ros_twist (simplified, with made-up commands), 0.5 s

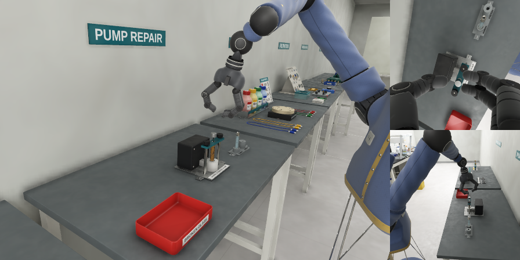R 707 -11 1043, 23 -11 -97, -96 12 -24, 27, tips 0 -26 158, 15 24 160, -15 24 160. Camera 623 958 1289, 17 -94 -31, -98 -19 4

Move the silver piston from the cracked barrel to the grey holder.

twist: {linear: {x: 0.008, y: 0.062, z: -0.052}, angular: {x: 0.20, y: 0.31, z: -0.38}}
gripper: {position: 0.028}
thumb: {thumb_x: 0.000, thumb_y: 0.000, thumb_z: 0.000}
index: {index_x: 0.000, index_y: 0.000, index_z: 0.000}
middle: {middle_x: 0.000, middle_y: 0.000, middle_z: 0.000}
